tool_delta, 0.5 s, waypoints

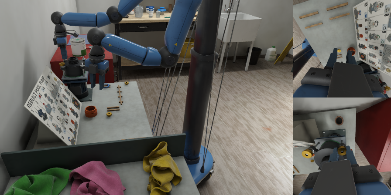R -501 469 1303, -1 100 0, -26 0 97, 27. L -222 466 905, -8 100 -1, -97 -7 25, 32. Base. Camera 724, 1 50 86, 100 -1 0

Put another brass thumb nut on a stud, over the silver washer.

R498500493500500500515 B500500500
